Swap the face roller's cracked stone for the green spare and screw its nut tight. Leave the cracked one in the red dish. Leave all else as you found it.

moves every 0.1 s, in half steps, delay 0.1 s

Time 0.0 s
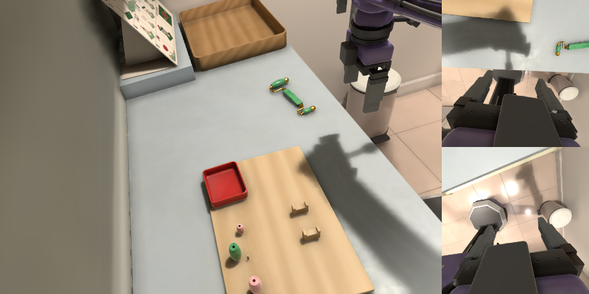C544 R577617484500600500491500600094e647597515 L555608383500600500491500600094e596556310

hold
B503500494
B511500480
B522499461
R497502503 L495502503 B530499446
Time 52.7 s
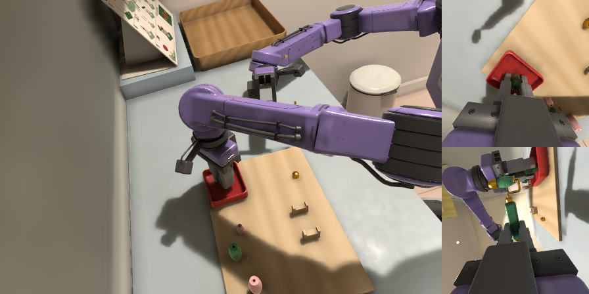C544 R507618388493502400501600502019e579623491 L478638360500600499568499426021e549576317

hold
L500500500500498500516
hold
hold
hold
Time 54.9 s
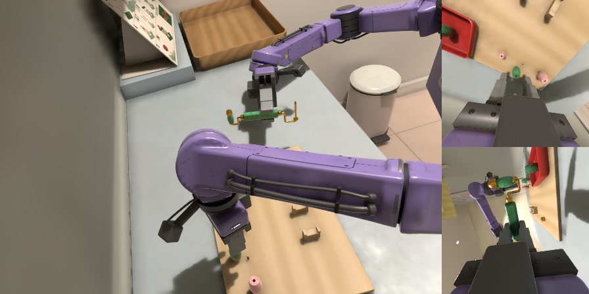C544 R507618388493502400501600502019e579623491 L483627315500600500546500411037e563571289

hold
hold
hold
L498514512
L497528519503500500500
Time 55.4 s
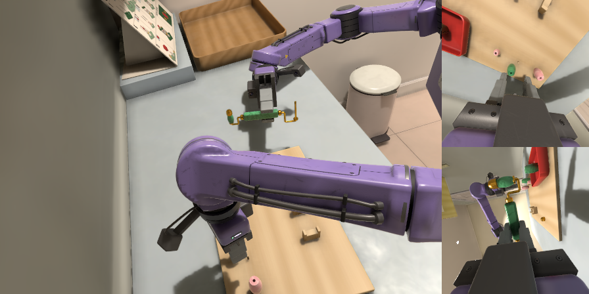C544 R507618388493502400501600502019e579623491 L483627314500600499546499411037e563571289

L499544520
L498550512
L500550506500500500500
L500544500
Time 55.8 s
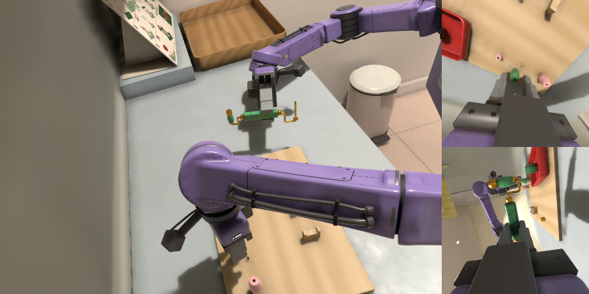C544 R507618388493502400501600502019e579623491 L482634316500600500546500411037e561574288

L500530500
hold
hold
hold
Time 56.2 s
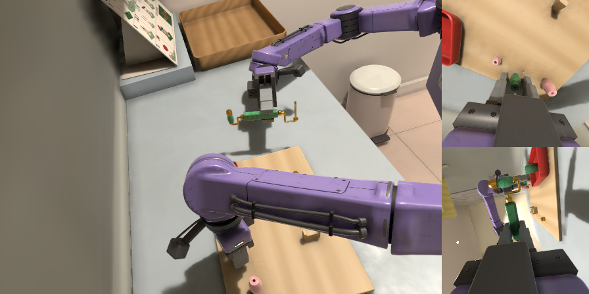C544 R507618388493502400501600502019e579623491 L482639317500600500546500411037e561575288

hold
L502500501500500500479
hold
hold
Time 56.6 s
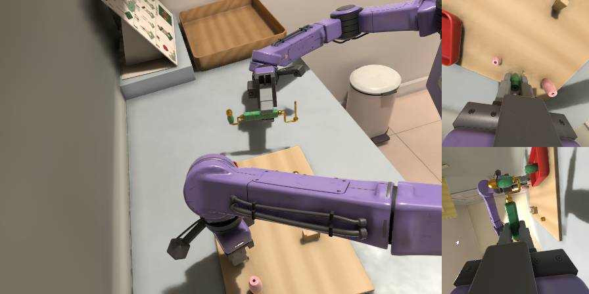C544 R507618388493502400501600502019e579623491 L482639317500600500546500411021e561575288

L500498500
L500488500500500500492
L500468500
L508446512
L520430532500502500500
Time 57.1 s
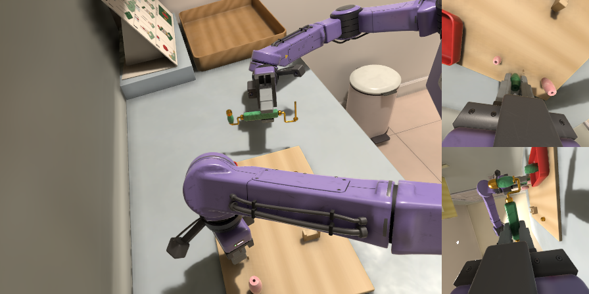C544 R507618388493502400501600502019e579623491 L482636317500600500546500411021e561573288

L535426561500504500500
L548432585500506500500
L557442600500506500500
L562448607500506500500
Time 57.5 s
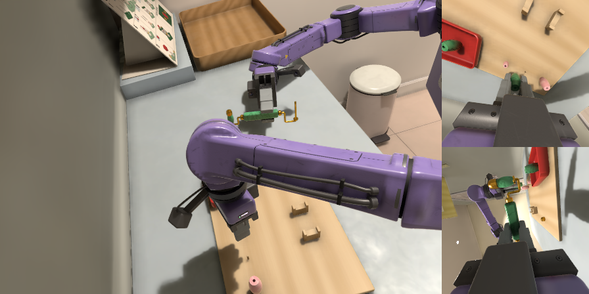C544 R507618388493502400501600502019e579623491 L488625327500600500544500410021e564567290

L563452608501506498500
L562452610501506498500
L562454610501506498500e506462539
L562454610500506500500e507462545
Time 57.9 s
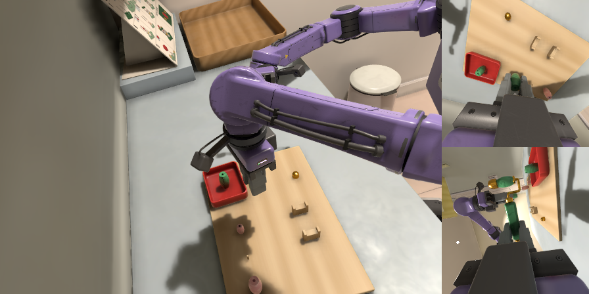C544 R507618388493502400501600502019e579623491 L498617345500600500541500409021e565562295

L563454611500506500500
L563456611500506500500
L563456611501506498500
L563458611501506498500
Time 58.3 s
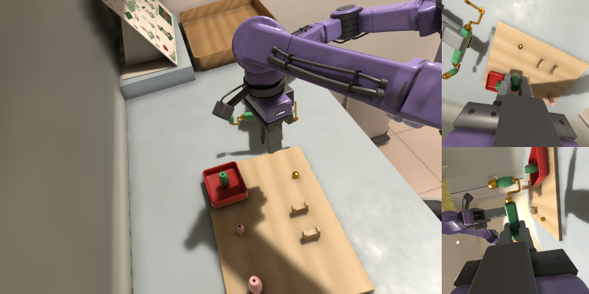C544 R507618388493502400501600502019e579623491 L508609363500600500538500407021e566556303

L562462607501506498500
L560466606500506500500
L553472592500506500500
L543480576
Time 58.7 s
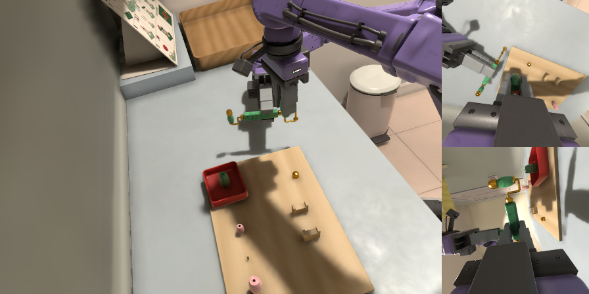C544 R507618388493502400501600502019e579623491 L518603381500600500534500406021e566553314

L528488550501504498500
L515494526
hold
hold
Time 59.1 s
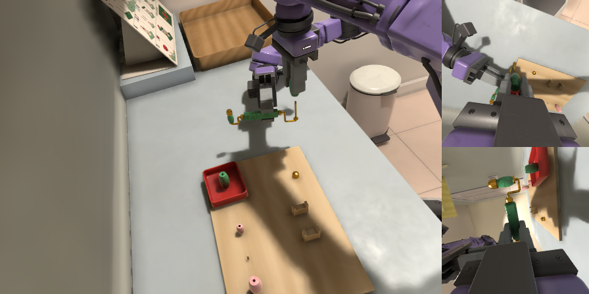C544 R507618388493502400501600501019e579623491 L523601389501600500532500405021e566552318

hold
L500502500
L500504500
L500506500
L500506500503500500500
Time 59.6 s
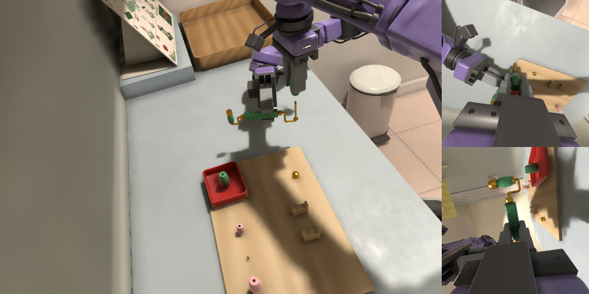C544 R507618388493502400501600502019e579623491 L523601389501600500532500405021e566552318

L500508500
L500510500
L500514500
L502514501
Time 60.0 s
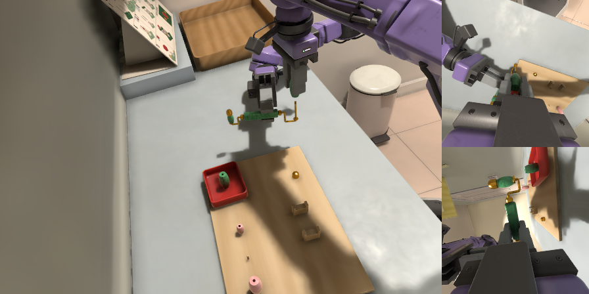C544 R507618388493502400501600502019e579623491 L523603389501600501532501405021e565553317

L502514501
L501514498
L501514498
L500514500
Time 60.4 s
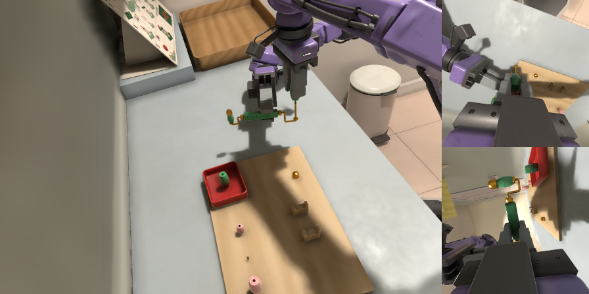C544 R507618388493502400501600502019e579623491 L523605389501600501532501405021e565553316

L500514500
L500514500
L500514500
L500514500
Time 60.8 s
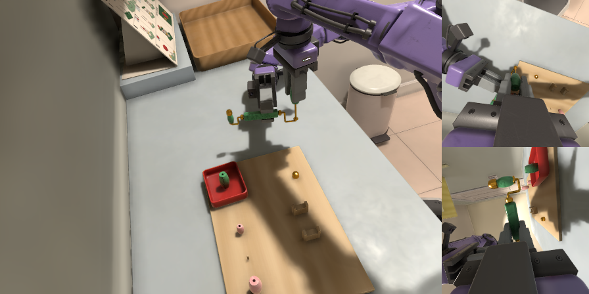C544 R507618388493502400501600502019e579623491 L523608389501600501532501405021e564554316

L500514500
L501514498
L501514498
L501512498
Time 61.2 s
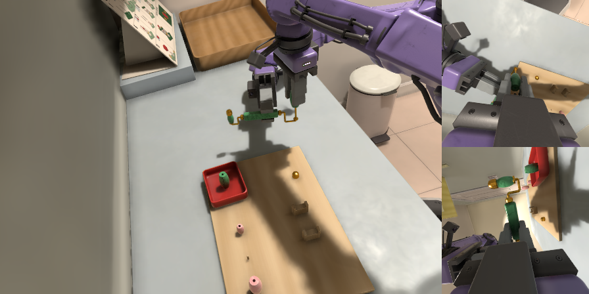C544 R507618388493502400501600502019e579623491 L523610389501600501532501405021e563555315

L500512500
L502514501
L502514501
L502514501
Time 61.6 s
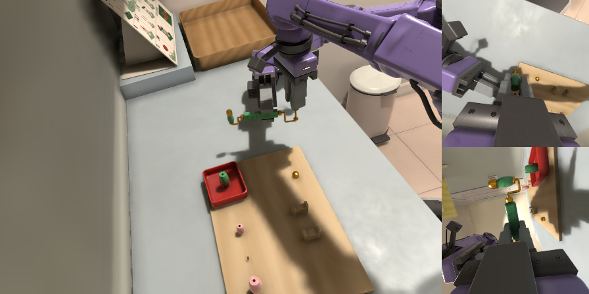C544 R507618388493502400501600502019e579623491 L523613389501600501532501405021e563556315

L500514500
L500514500
L500514500
L500514500
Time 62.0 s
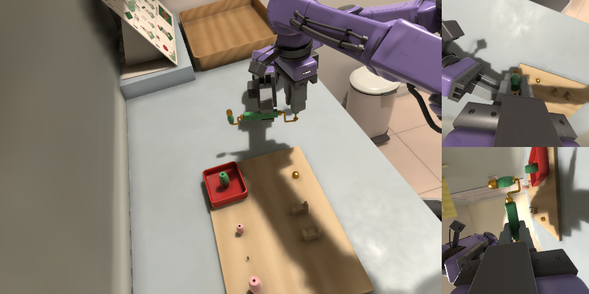C544 R507618388493502400501600502019e579623491 L523615389501600501532501405021e562557315

L500514500
L500514500
L500514500
L501514498
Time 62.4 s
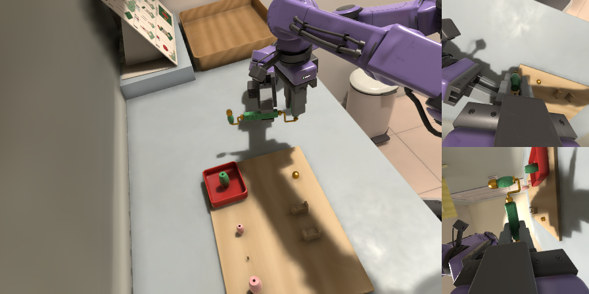C544 R507618388493502400501600502019e579623491 L523617389501600501532501405021e561557315

L501512498
hold
hold
hold
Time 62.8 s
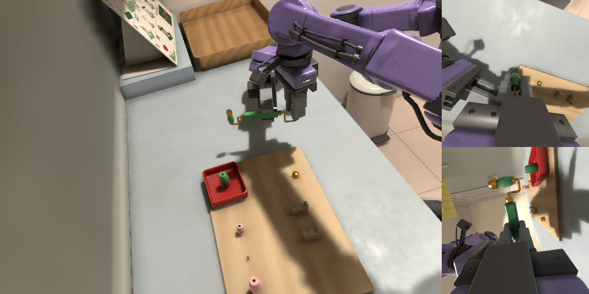C544 R507618388493502400501600502019e579623491 L523619389501600501532501405021e561558314

hold
L502498501500500500513
hold
hold
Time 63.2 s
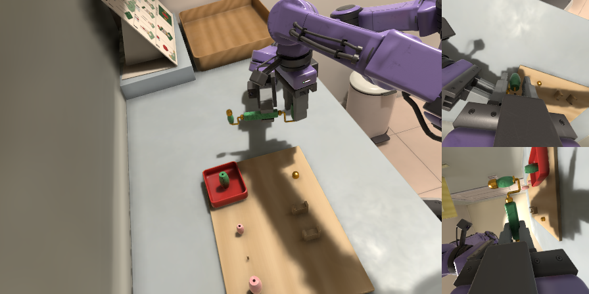C544 R507618388493502400501600502019e579623491 L523619389501600501532501405034e561558314

L500500500
L500488500
L500470500
L500446497500494500500
L499428492500486500500
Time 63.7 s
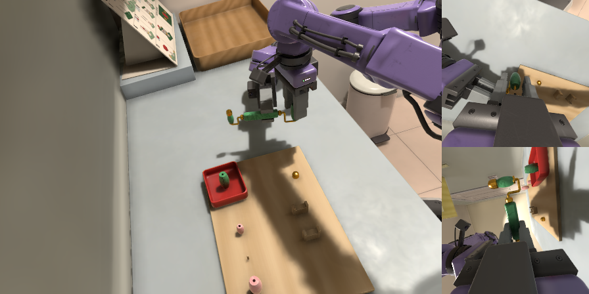C544 R507618388493502400501600502019e579623491 L523617389501600501532501405034e562557315

L497438479500462500500
L494472464500432500500
L491510448500406500500
L489536441500394500500
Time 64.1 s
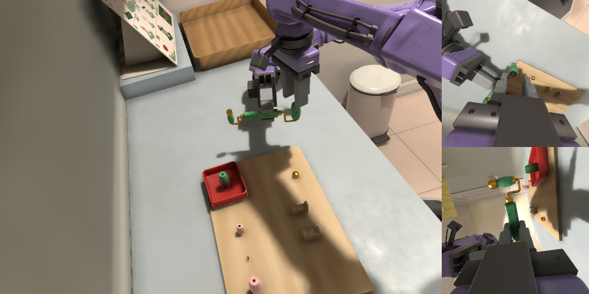C544 R507618389493502400501600501019e579623491 L522608386500600502555501416034e565554312

L491548440498390499500e509504455
L491554440498388499500e509506458
L492562441498386499500
L491568440498386499500
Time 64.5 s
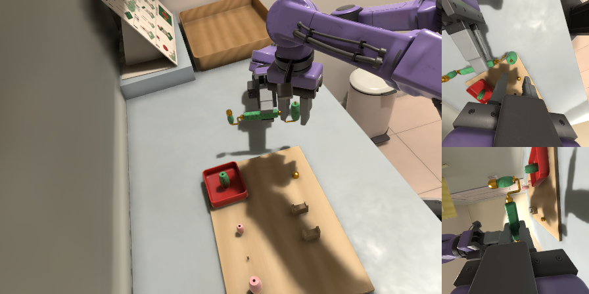C544 R507618388493502400501600502019e579623491 L520616376500600501593501464034e566555304

L489574441498390499500
L491576443498394499500
L493570452498406499500
L495558462498424499500
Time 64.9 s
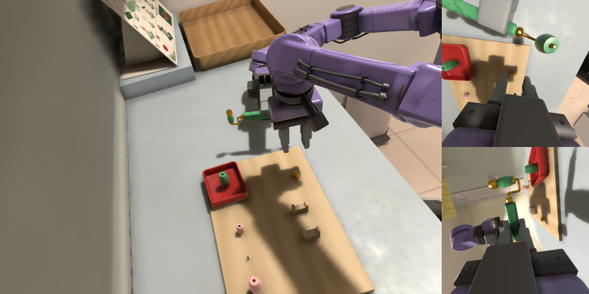C544 R507618388493502400501600502019e579623491 L519628366500600501597500526034e566559298

L496538473498448499500
L497520485500472500500
hold
hold
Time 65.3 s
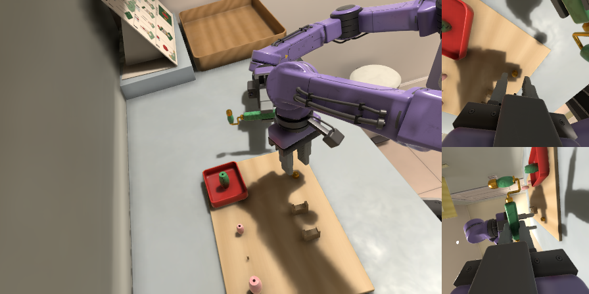C544 R507618388493502400501600502019e579623491 L518635362501600500585499553034e566560296

hold
hold
L502516501
L502534501
L502546501
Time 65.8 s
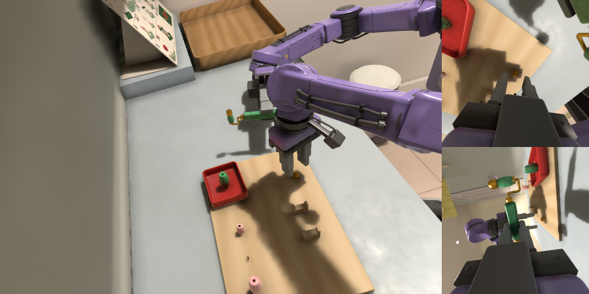C544 R507618388493502400501600502019e579623491 L518636362500600500585500553034e566561296

L500544500
L500530500499500502500
hold
hold
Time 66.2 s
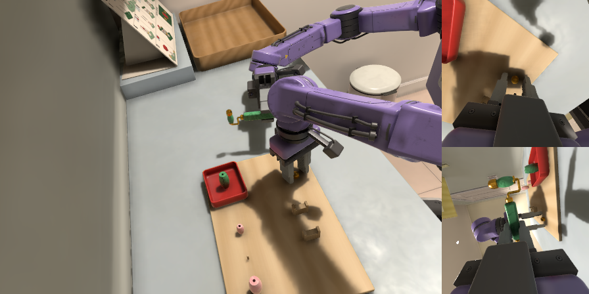C544 R507618388493502400501600502019e579623491 L518643362500600500585500553034e564563296

L500500500500500500500
hold
hold
L500500500500500500466
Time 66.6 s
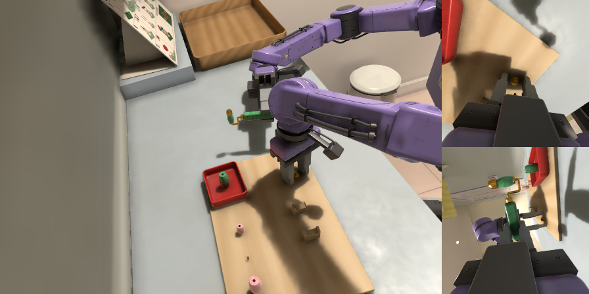C544 R507618388493502400501600502019e579623491 L518643362500600500585500553034e564563296

hold
hold
hold
L502490501
L502470501
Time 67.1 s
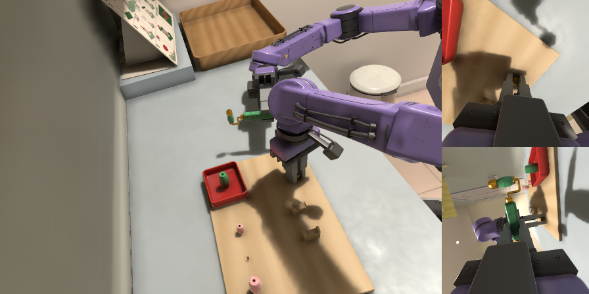C544 R507618388493502400501600502019e579623491 L518643362500600500585500553014e564563296

L502444510
L503418521500498500500
L507402535
L510394550500496500500
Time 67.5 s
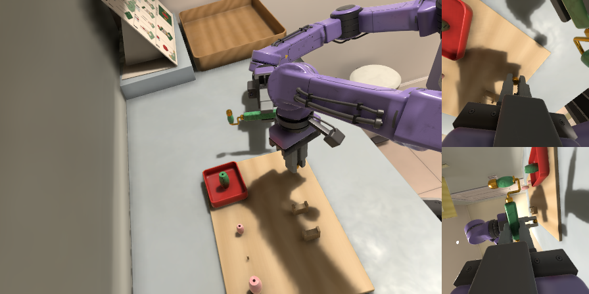C544 R507618388493502400501600502019e579623491 L519631365500600500584500554014e566559298

L512394563500496500500
L513398574501494498500
L515406581501494498500
L516420587501492498500
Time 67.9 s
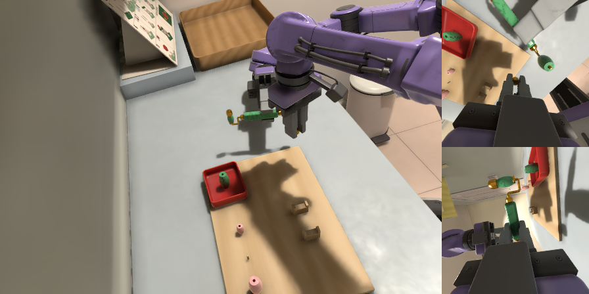C544 R507618388493502400501600502019e579623491 L520614376500600500583500556014e568553307

L517440582
L514460570503494500500
L508478549
L504490527
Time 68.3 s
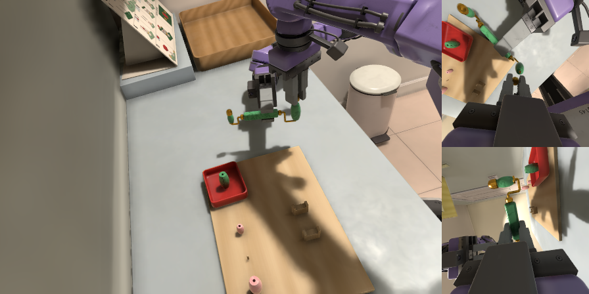C544 R507618389493502400501600501019e579623491 L523606388501600501581499559014e568550317

hold
hold
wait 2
L501502498
L501504498
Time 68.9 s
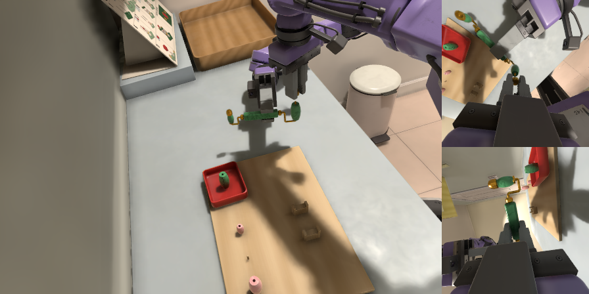C544 R507618388493502400501600502019e579623491 L523606389501600501581499559014e568550318

L500506500499500502500
L500508500
L500510500
L500512500
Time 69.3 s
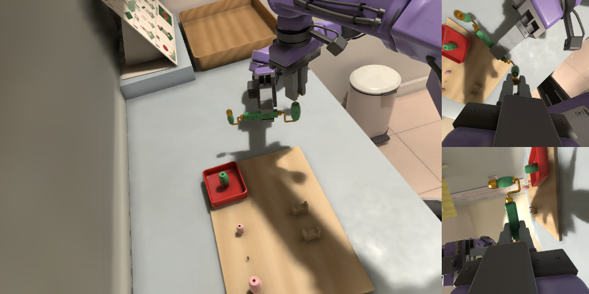C544 R507618388493502400501600502019e579623491 L523607389500600501581500559014e568550318

L500514500
L500514500
L500514500
L500514500
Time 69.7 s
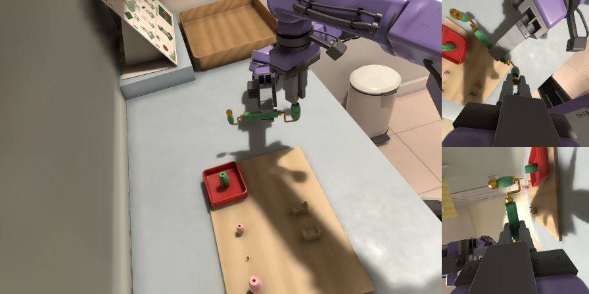C544 R507618388493502400501600502019e579623491 L523609389500600501581500559014e567551318

L500514500
L500514500
hold
hold
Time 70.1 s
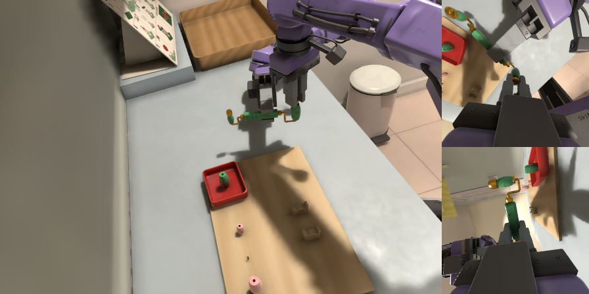C544 R507618388493502400500600502019e579623491 L523611389500600501581499559014e566552317

hold
hold
L501502498500546500500
L501502498500592500500
L501502498499630502500
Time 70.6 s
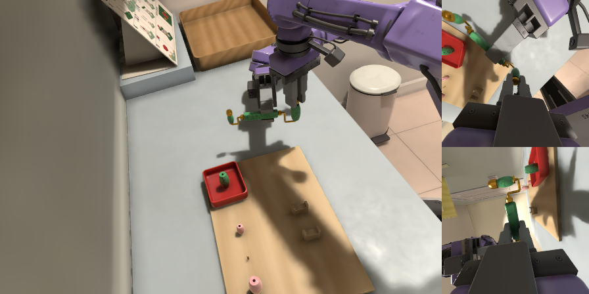C544 R507618388493502400500600502019e579623491 L523612389500600501591499542014e566552317

R500498500 L500500500499642502500
L500500500499646502500
L500502500499646502500
L501502498499646502500
